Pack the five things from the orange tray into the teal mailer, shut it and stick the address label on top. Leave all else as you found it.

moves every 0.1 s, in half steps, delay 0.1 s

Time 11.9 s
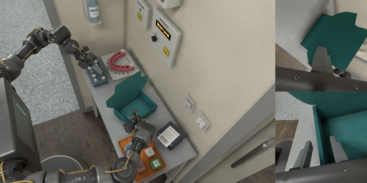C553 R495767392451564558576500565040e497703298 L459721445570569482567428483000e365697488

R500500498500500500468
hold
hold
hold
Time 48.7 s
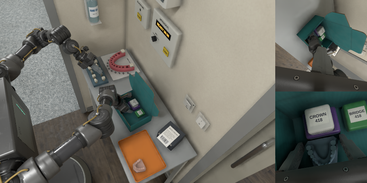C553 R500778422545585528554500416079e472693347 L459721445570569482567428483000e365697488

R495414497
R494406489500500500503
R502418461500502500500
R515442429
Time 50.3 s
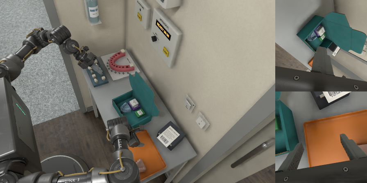C553 R517758357547585525547500412082e499675288 L459721445570569482567428483000e365697488

R517520388e494510386
R516518394
R513516413500502500500
R508512436
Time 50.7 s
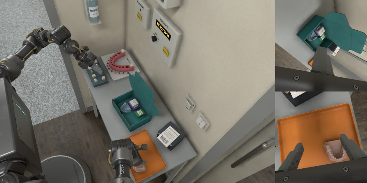C553 R520761335547585525546500411082e499677265 L459721445570569482567428483000e365697488

R505506465
hold
hold
hold
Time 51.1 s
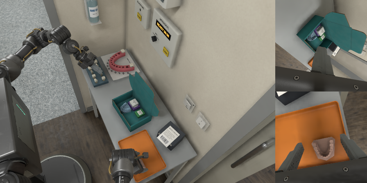C553 R521763329547585524545500411082e497679255 L459721445570569482567428483000e365697488

hold
R504524501
R507548503500502500500
R507562503
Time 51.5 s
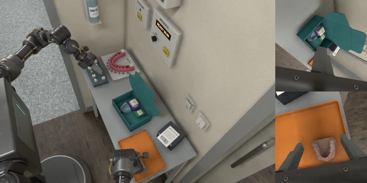C553 R521766329547585524545500411082e497680256 L459721445570569482567428483000e366697488

R507556503
R502548502
R500538500500500500500e503520504
R500522500
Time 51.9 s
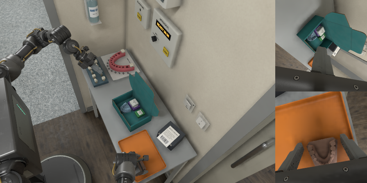C553 R523776329547585524544500410082e498688257 L459721445570569482567428483000e366697488

hold
hold
R500500500500500500482
hold
hold
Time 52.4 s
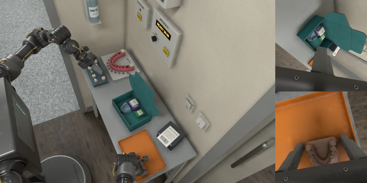C553 R523778329548585523544500410082e498690258 L459721445570569482567428483000e365697488

hold
hold
hold
R498498500500500500492
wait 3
R500474500
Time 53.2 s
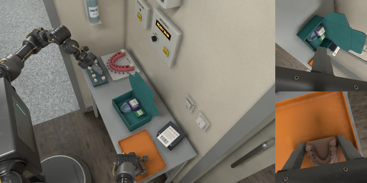C553 R523778329548585523544500410071e498690258 L459721445570569482567428483000e365697488

R501446504
R499418518
R495408535
R491414560e507436560
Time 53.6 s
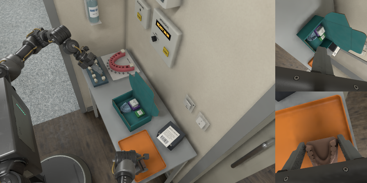C553 R523769330547585524544500410071e498684258 L459721445570569482567428483000e365697488

R490432580498498500500e509446584
R487460599498496500500e508466600
R487484607500496500500e505488607
R483502610500496500500e499498609
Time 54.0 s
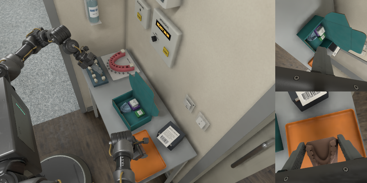C553 R521755345547585524546500411071e500674273 L459721445570569482567428483000e365697488

R485502612500496500500e493500610
R483504612500494500500e488506605
R484504614502494500500e483510600
R483504612502494500500e477508601
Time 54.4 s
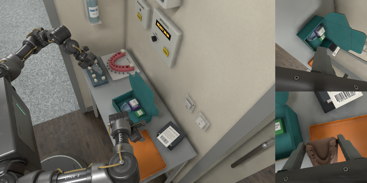C553 R518756368546585525548500412071e498674295 L459721445570569482567428483000e365697488

R485504610
R487504607500496500500
R486504603500494500500
R487502585
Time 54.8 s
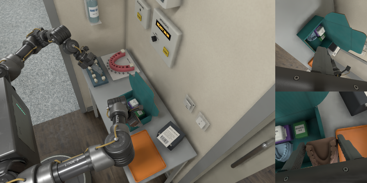C553 R515757390545585527551500414071e493676316 L459721445570569482567428483000e365697488

R490500562
R495500531502498498500
R498500511
hold
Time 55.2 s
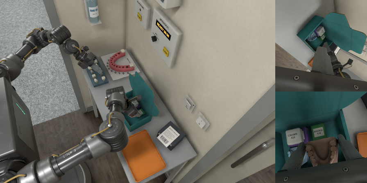C553 R512758404545585528553500415071e487678327 L459721445570569482567428483000e365697488

hold
hold
R500522500
R500546500
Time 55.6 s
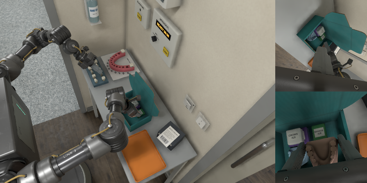C553 R513758404545585528553500415071e487678327 L459721445570569482567428483000e365697488

R498568498
R500570498
R498560498500500502500
R498544500
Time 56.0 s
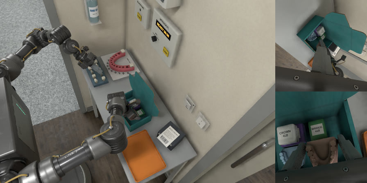C553 R512768404545585528553500415071e487686328 L459721445570569482567428483000e365697488

R498534500
R498528500500500500510
R500518498500500500508
hold
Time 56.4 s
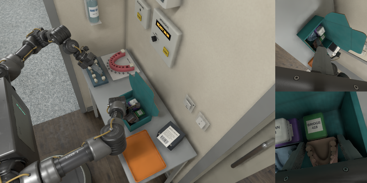C553 R512777404544585528553500415071e486692329 L459721445570569482567428483000e365697488

hold
hold
hold
R500478498
R497450496
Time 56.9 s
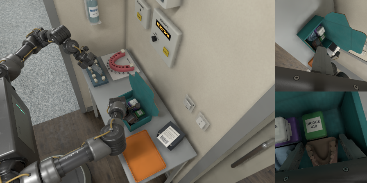C553 R512778404544585528553500415079e486692329 L459721445570569482567428483000e365697488

R495420497
R491408495502502500467e504432489
R491404495509508503500
R491414497517514505500
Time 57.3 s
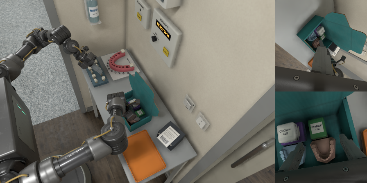C553 R511765403544585529553501415079e488683327 L459721445570569482567428483000e365697488

R491432497524518508500
R493450497528520510500
R491460497528522512500
R492462499528524512500
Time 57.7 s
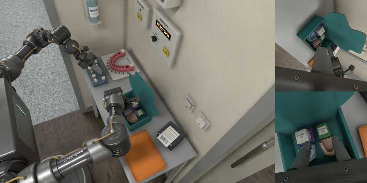C553 R509750403544582536543516411046e491676320 L459721445570569482567428483000e366698488

R494462501528522512500
R496462501528522512500
R500462502530522511500
R503460504530522509500 L502500500500498500540
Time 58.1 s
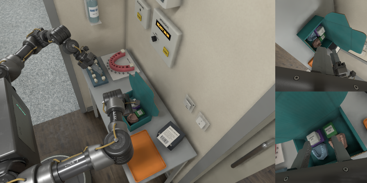C553 R508743403543578545526537411046e494675314 L459721445570569482567428483000e366698488

R507462505528522510500 L513502504498492500540e506490499
R509460507528522512500 L526506510498484498540e512482498
R516460510528522512500 L541510518495474497540e520484497
R520462509528522510500 L552514522493466495540e531492493
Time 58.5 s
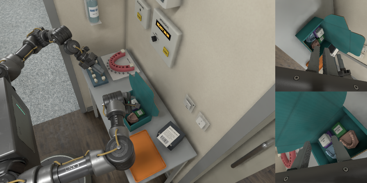C553 R509734404546571553509556417046e495676308 L461721446571569485568428487016e367696488

R522460513530522509500 L559514525491462495539e541496489
R524462512530522509500 L559516525491460495500
R528460514528522512500 L559516525491460495500
R531460515528524512500 L559516525491460495500e555498479
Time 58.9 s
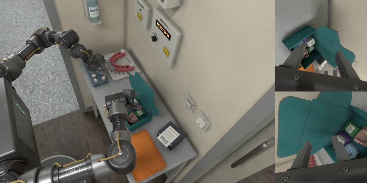C553 R513727406549563559493571430046e497677305 L472724451575566499566426508070e374695486

R533458517528524510500 L559516525491460497500e558488481
R533460517530522509500 L557514525491460497500e559490478
R533462515528520510500 L554514524493462495500e560500470
R530464513526518508500 L550512520493464495500e554500473
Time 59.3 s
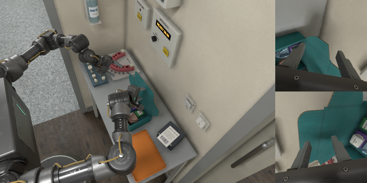C553 R519720409554557562479581445046e497678304 L483728455574565514560425528070e386694482

R522472511519516507500 L539512516495472497500
R515482508515512506500 L528508512496480499500
R509490505 L515502508498488498500
R502496502
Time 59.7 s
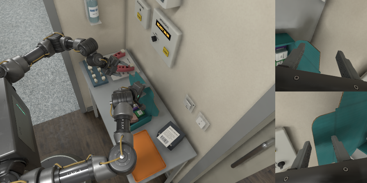C553 R525713411559550564467587463046e497679305 L493730459571565528550426545070e395694477

hold
L498500498
hold
R505506507
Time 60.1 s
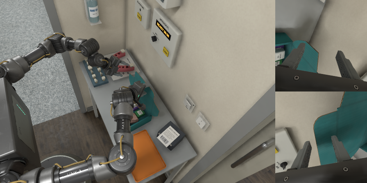C553 R525712412559549564466587465046e497680304 L493730460571564529548426546070e396694476

R515518518500500498500
R520526525
R518528522500498498500
R510522513502498498500
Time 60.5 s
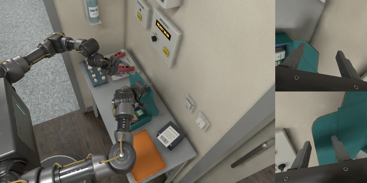C553 R528715415559548564467587464046e496681307 L493730460571564530548426546070e396694476

R501516504503500493500
R496508499508500487500
R493506497513500478500
R493506497516498473500e510518472
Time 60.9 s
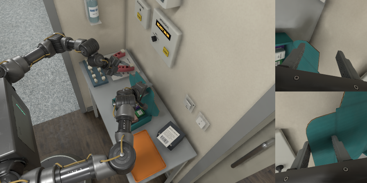C553 R529718416561544566471590467046e497685306 L493730460571564529548426546070e396694476

R491508495518498471500
R489510494516498473500
R484514488513500478500
R480520487509500482500
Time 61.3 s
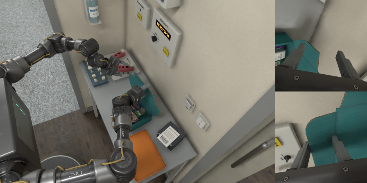C553 R527718415567525570487597477047e498688302 L493730460571564529548426546070e396695476

R477528485508500485500
R477538485504500487500
R480550487502498489500
R484560490500498490500
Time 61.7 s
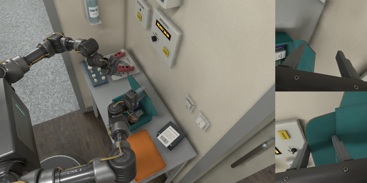C553 R522718412570508571501599488048e498686303 L492730459571564530548425546070e396695476

R491562493499500492500e491528530
R493548495e494542513
R491544493495500505500e502552489
R491542493490500514500e506544471
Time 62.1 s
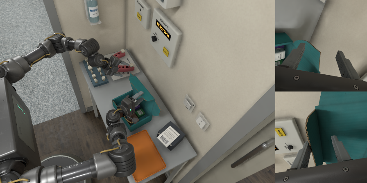C553 R519728410570503571506599489046e496690308 L493731460571564529549426546070e396694476

R495540497485500523500
R498538500482500527500
R502534502480500529500
R502526502482500525500
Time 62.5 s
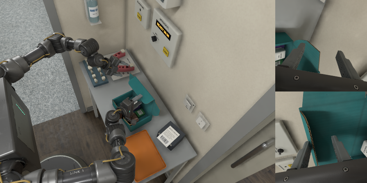C553 R518735410569517571494598482046e497698301 L493730460571564530548426546070e396694476

R504520501485500521500
R504514499490500514500
hold
hold
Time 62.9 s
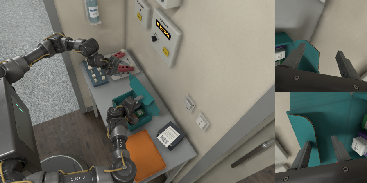C553 R519739410565532568481594473046e497704298 L493730460571564529548426546070e396694476

hold
R488496486499500504500
R475486468498500511524
R478480449496500515500
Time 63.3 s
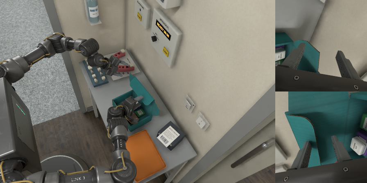C553 R518739409564535568479594472046e497704297 L493730460571564529548426546070e396694476

R491482433497502517500e506498450
R513486415495502521500
R533486404496502525500
R556486408494508527500
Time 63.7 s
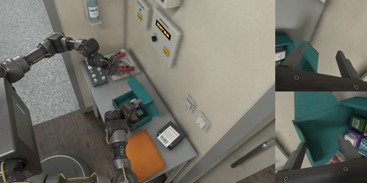C553 R515736399561542567470591470070e498704287 L493730460571564529548426546070e396695476

R573484424494514527500
R590482457494520527500e507450493
R597482485494524525500
R585486501493522519500
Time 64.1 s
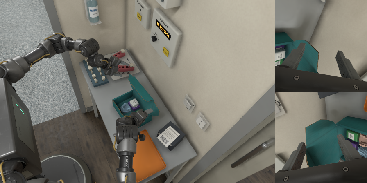C553 R529732381556556561450581471070e500698276 L493730459571564530548426546070e396694476

R561490504496518513500
R535494501497510507500
hold
hold
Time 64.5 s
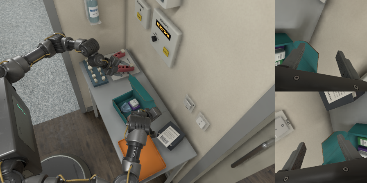C553 R543730382556564552438575475070e500692283 L493731460571564529548426546070e396694476

hold
R500500502
R514502510498504498500 L511502508502498502500
R534506523495508497500 L532504523507492505500
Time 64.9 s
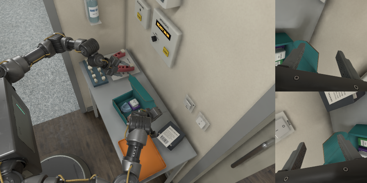C553 R543730382557564552438575475070e500692284 L493730460571564529548426546070e396694476

R557510538491512493500 L552508536511486506500
R572514547486516490500 L566510546513482508500
R564510549488514490500 L565508540513484506500
R543504542491510493500 L552504524511488504500
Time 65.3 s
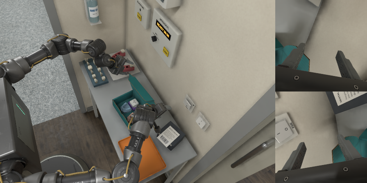C553 R553732388563565544439575475070e499691296 L502732466565565539548425545070e404693471

R515498528495506495500 L531500503507492503500
R490496512 L508496485
R473500498502500500500 L488500474500500498500
R461502496505498503500 L480502465497504496500
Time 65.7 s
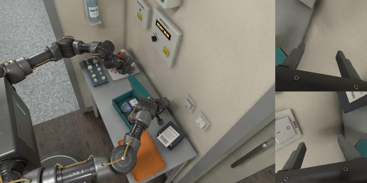C553 R558732394567564537441577475070e496689306 L509733469561565546548424544069e411692465

R451504500507494505500 L479502455493506495500
R442504507509492507500e506510475 L481504446491508493500
R436504518511490508500e507510479 L490504435487510492500
R434504531511490508500 L501504429487510494500
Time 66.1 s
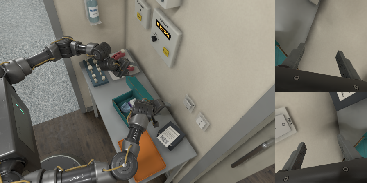C553 R551733392565564541441576475070e498691301 L505733463563564543548424544069e409694467

R447504535511488508500 L508504438487512494500
R466504530512484510500 L512504458487516494500
R483502519512478512500 L509504478485522494500
R492500511512470514500 L506502489481530495500
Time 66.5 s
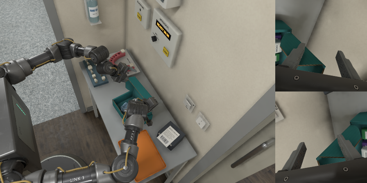C553 R539734398556565552438574475070e498693300 L506733450570565531549426546069e409697467

R493500509512466514500 L507502491481534495500
R495502509510462515500 L507500491481538497500e456510531
R494502511508462513500 L506500489486538498500
R494500511506460511500 L507500491488540498500
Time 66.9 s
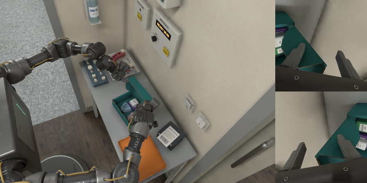C553 R538734400537565567438570466070e499696294 L507734448575565506557430543070e401700473

R492502511506460509500 L506504489490540500500
R491502509504460510500 L507502491490540500500
R489506508502462510482 L504506487490538502482
R486508504502462510500 L500508486492538503500
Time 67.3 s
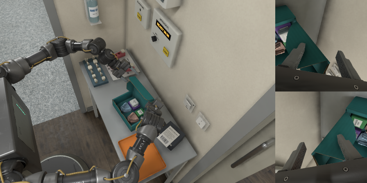C553 R537734402513565575445568451070e499694296 L508734446574565481567433531070e398700474

R486510502501468508500 L496510486492532503500
R490508500501476506500 L494508491494524501500
R492508499501484504500 L497506492496516501500
hold
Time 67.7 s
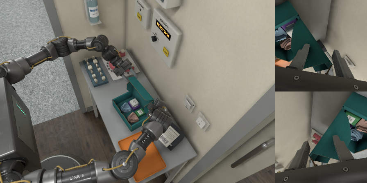C553 R535736402492564576454565440052e497690303 L507736444566564462574435518052e400699473

hold
hold
R481510495500500500492 L482506491500498500492
R466518489500498500500 L465516485500496500500
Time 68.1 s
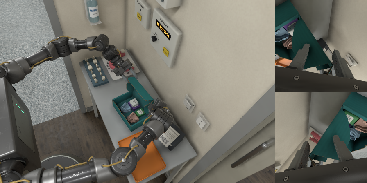C553 R535736402489564576455565439052e497689305 L507736444565564459575435515052e401698473

R459526482 L456524479
R461524482500498500500 L458528476
R463534482 L462532478498498500500
R465540481 L466540479
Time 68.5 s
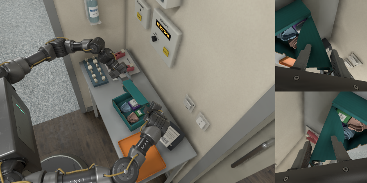C553 R528740399488564576456565438045e498695296 L500740440565564460574435516044e394703476

R469544483500500500500 L471544480500500500500
R475544484502498498500 L475544482504502497500
R479540485502490489500 L479540485509510494500
R484534488503484481500 L484534490517518491500
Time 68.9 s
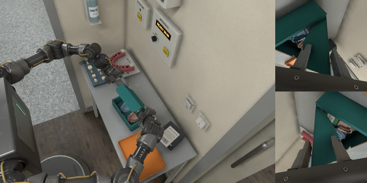C553 R522748396488564576457566438045e498703289 L494748436566564461574434517044e388709478

R488526490504478475500 L487528492522522488500
R491526491504478473500e502500486 L489526494522522486500
R493520493502482477500 L489520496519518489500
R493512495502488486500 L493514497513514492500
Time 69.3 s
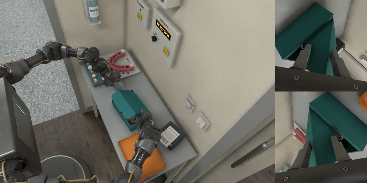C553 R519754393488564576477573435045e498705285 L491754434565564460569428498044e386712478

R496506499501492492500 L496506499507508495500
R498504498
hold
hold
